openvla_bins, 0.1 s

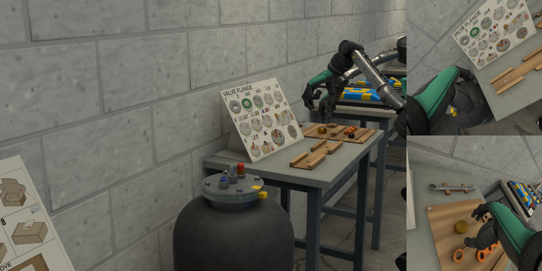R 555 -75 2171, 4 97 25, -13 -25 96, 54, tips 15 12 125, 24 81 125, 6 81 125, -10 40 66, -21 39 59. L 399 -99 1637, 4 97 26, 82 12 -56, 44, tips 15 -17 125, 24 -76 125, 6 -77 125, -10 -40 66, -22 -39 60. Base. Camera 567, -3 -97 -26

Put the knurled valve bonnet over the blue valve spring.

126 129 128 128 128 128 144 128 128 128 128 128 128 128 128 128 128 128 128 128 128 128 128 128 128 128 128 128 117 128 128 128 128 128 128 128 128 128 128 128 128 128 128 128 128 128 128
